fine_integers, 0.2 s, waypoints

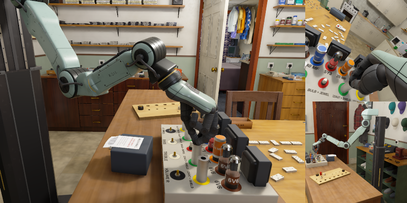R 778 -92 135, 5 0 -100, 99 13 5, 0, tips 19 51 148, 31 61 150, 8 62 149, -14 52 68. Base. Camera 863 -609 388, -38 88 -29, 92 40 1
77789,-9153,13495,20447,23360,599,0,1940,5099,14779,3056,6150,14970,812,6156,14919,-1390,5159,6759,0,0,0

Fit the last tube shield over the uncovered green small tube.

77745,-8749,14382,20347,23451,601,1459,1940,3599,14879,3256,7650,15070,812,7756,15019,-1390,4859,7659,-4,-1,-3
